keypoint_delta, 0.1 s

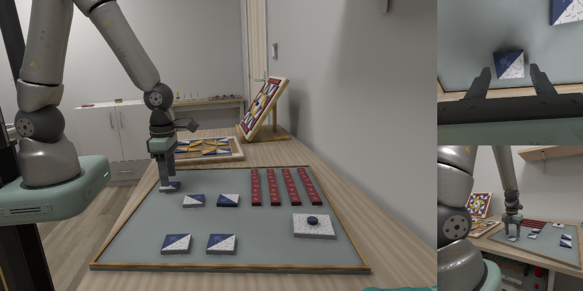R -162 291 745, 0 100 0, -10 0 -99, 62. Base. Camera 337, -2 27 96, 100 7 0

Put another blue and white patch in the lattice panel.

R500507501 B500500500
